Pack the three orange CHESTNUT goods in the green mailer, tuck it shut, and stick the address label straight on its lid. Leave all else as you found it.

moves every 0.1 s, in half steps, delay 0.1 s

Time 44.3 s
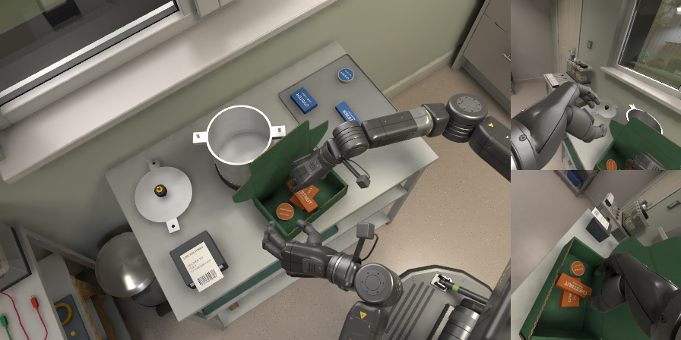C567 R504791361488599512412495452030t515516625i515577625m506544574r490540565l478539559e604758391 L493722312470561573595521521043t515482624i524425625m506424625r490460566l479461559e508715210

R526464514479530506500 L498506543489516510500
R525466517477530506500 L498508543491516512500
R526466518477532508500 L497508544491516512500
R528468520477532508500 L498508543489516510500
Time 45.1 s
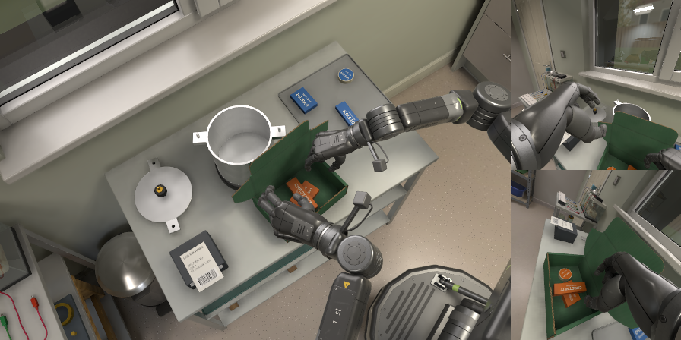C567 R515776367476596487403476501030t515516625i515577625m506544574r490540566l478539560e621760398 L492726332477568569592538493044t515483624i524424625m507424625r490460566l479461559e506715221

R525474529479532507500 L497506544491516510500
R523474530477530506500e538498510 L498508543491516510500
R523476530477530506500 L498510541490516512500
R522476532477530508500 L496508542490516512500
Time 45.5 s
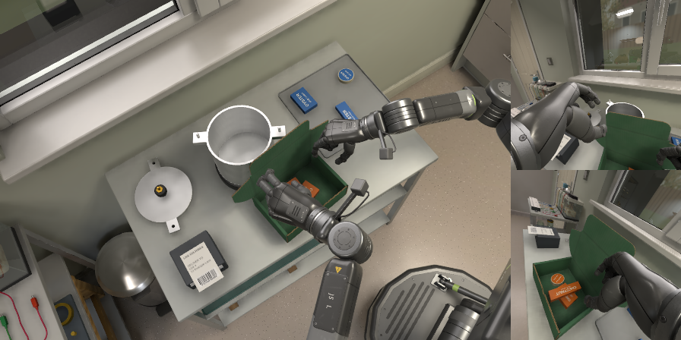C567 R519771373468592478407474526030t515516625i515577625m506544574r490540566l478539560e628760400 L491728341480571567588543480044t515483624i524424625m507424625r490460566l479461559e506714227

R520482533479530506500 L496510542491516510500
R517482534479530506500 L496510542491516510500
R515482537479532506500 L497510539491514510500
R516484539477532508500 L497510539491514512500
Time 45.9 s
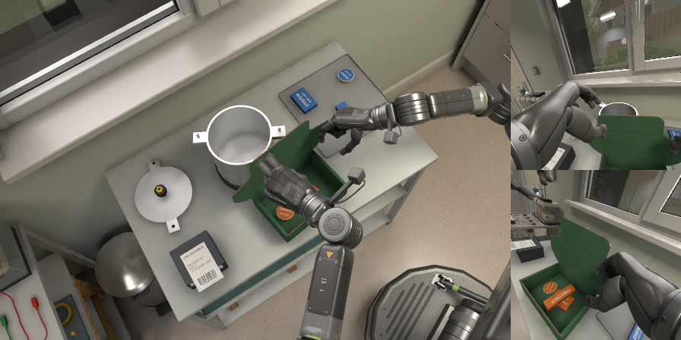C567 R523767379459587473415475547030t515516625i515577625m506544574r490540566l478539560e635761401 L490730349482574564582547469044t515483624i524424625m507424625r490460566l479461559e505715233

R514488538477530508500 L498512541491516512500
R512490538479530507500 L498514541491516510500e503498533
R508494540479530506500 L497514539491516510500
R503498539479530506500 L496516537491516512500
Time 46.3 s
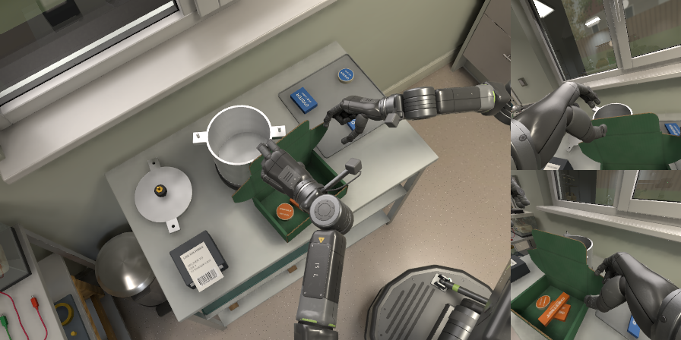C567 R525764388446579470431480570030t515516625i515577625m506544574r490540566l478539560e640762402 L490734359483578560573551455044t515483624i524424625m507424625r490460566l479461559e506715240

R501502538479532506500 L496518537491516512500
R498510535479532507500 L498520535491516510500
R494514530479530507500 L497522533491516510500
R492518524481526507500e494514496 L497522529491514510500
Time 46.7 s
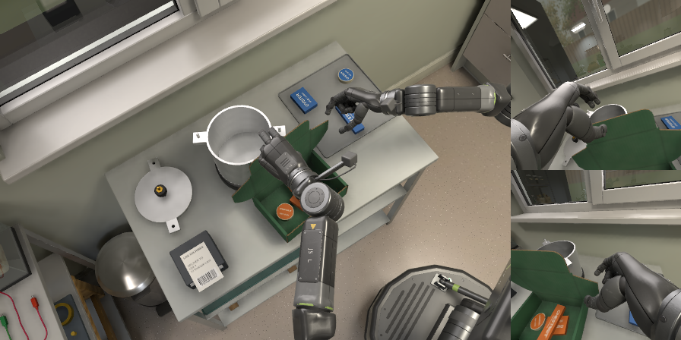C567 R525765396436571471450490586030t515516625i515577625m506544574r490540566l478539560e641765401 L489738367484581557563553443044t515483624i524424625m507424625r490460566l479461559e507716246

R490516520485522505500 L498518524492512507500
R494514513488518502500 L499512515496508506500
R496506506492512503500 L501508508498506505500
R498500501496506501500 L500502500499502503500
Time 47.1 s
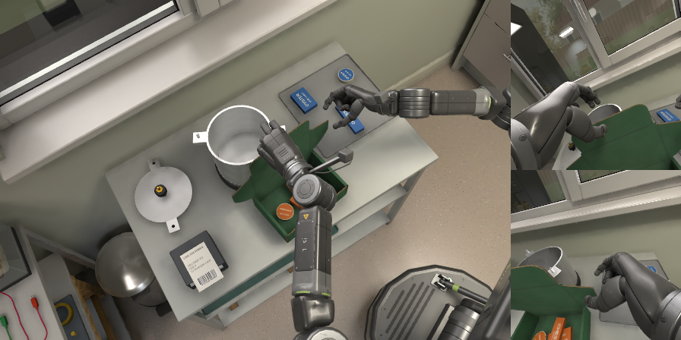C567 R523768402429565474464499593030t515516625i515577625m506544574r490540566l478539560e639768400 L489743373484583554555553435044t515483624i524424625m507424625r490460566l479461559e507716251

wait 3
L501498497
hold
R501498496
R498498494 L502496495
